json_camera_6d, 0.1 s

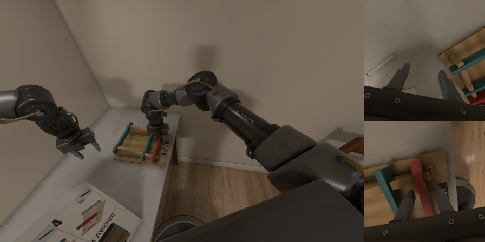R -130 109 728, -1 71 70, 99 11 -10, 40. L -418 144 551, 1 70 71, 83 -40 39, 59. Base. Camera 635, 0 -71 -71
{"right": {"position": [-0.130, 0.109, 0.728], "rotation": [0.147, -0.694, 0.704, 0.989, 0.108, -0.100], "gripper": 0.040}, "left": {"position": [-0.418, 0.144, 0.551], "rotation": [-0.564, -0.583, 0.584, 0.825, -0.404, 0.395], "gripper": 0.059}, "base": [0.000, 0.000, 0.000]}

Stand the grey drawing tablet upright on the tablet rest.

{"right": {"position": [-0.130, 0.084, 0.703], "rotation": [0.147, -0.694, 0.705, 0.989, 0.109, -0.099], "gripper": 0.044}, "left": {"position": [-0.418, 0.144, 0.551], "rotation": [-0.564, -0.584, 0.584, 0.825, -0.404, 0.394], "gripper": 0.059}, "base": [0.000, 0.000, 0.000]}
